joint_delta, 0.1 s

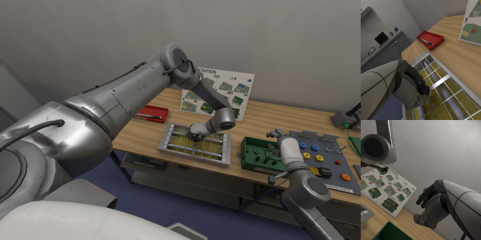R joints 8 43 -41 111 -43 -28 82, 608 -182 212, 67 22 -71, 67 22 71, 25, tips 15 30 134, 26 71 136, 7 71 136, -11 44 71. L joints 88 18 -126 65 -80 77 -20, 582 136 80, -1 1 -100, 14 -99 -1, 25, tips 15 -29 134, 26 -70 135, 7 -70 135, -11 -47 60. Torso joints 864. Base. Head 24 49. Camera 128 29 760, 60 26 -75, 40 -92 0

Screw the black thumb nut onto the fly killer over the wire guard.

R500500500500500500500499t500500499m500500500r500500499 L500502500503501499504501t500501500i501500500m500499500r500500500 B500500500
